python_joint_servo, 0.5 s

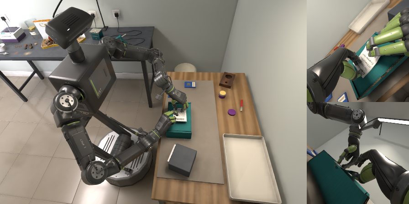R joints 48 41 -89 96 -118 -35 159, 483 6 910, 61 69 -39, 7 44 89, 26, tips 15 24 124, 24 64 125, 7 66 125, -10 41 61, -21 39 55. L joints 55 33 -67 112 30 -84 63, 493 85 889, 2 -1 -100, -99 10 -2, 21, tips 15 -29 124, 24 -64 125, 6 -65 125, -10 -40 66, -22 -39 60. Torso joints 424. Base. Camera 607 -579 1764, -24 60 -76, 96 27 -9
right.servo_j([0.843, 0.719, -1.554, 1.683, -2.059, -0.609, 2.777])
right.gripper.move(0.026)
right.move_thumb(0.015, 0.024, 0.124)
right.move_index(0.024, 0.064, 0.125)
right.move_middle(0.007, 0.066, 0.125)
right.move_ring(-0.010, 0.041, 0.061)
right.move_little(-0.021, 0.039, 0.055)
left.servo_j([0.961, 0.582, -1.172, 1.952, 0.525, -1.460, 1.093])
left.gripper.move(0.021)
left.move_thumb(0.015, -0.029, 0.124)
left.move_index(0.024, -0.064, 0.125)
left.move_middle(0.006, -0.065, 0.125)
left.move_ring(-0.010, -0.040, 0.066)
left.move_little(-0.022, -0.039, 0.060)
torso.move(0.424)
base.move(0.000, 0.000, 0.000)

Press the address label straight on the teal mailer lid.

right.servo_j([0.850, 0.729, -1.561, 1.681, -2.067, -0.617, 2.793])
right.gripper.move(0.027)
right.move_thumb(0.015, 0.023, 0.124)
right.move_index(0.024, 0.065, 0.126)
right.move_ring(-0.010, 0.041, 0.065)
right.move_little(-0.021, 0.039, 0.057)
left.servo_j([0.955, 0.578, -1.178, 1.942, 0.521, -1.454, 1.093])
left.gripper.move(0.023)
left.move_thumb(0.015, -0.028, 0.124)
left.move_index(0.024, -0.065, 0.125)
